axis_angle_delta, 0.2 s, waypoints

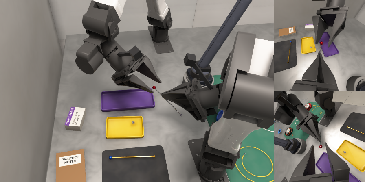R 174 88 126, -63 40 -67, 70 67 -25, 36. L 143 109 103, 78 -30 -55, -44 -88 -14, 2. Camera 303 583 635, -11 -68 -72, -99 16 0

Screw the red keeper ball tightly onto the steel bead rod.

right position: 0.1 0.1 0.1; rotation: 0.63 -0.41 0.66 23.0
left position: 0.0 0.0 0.0; rotation: 0.25 -0.78 -0.57 0.1; gripper: 0.0
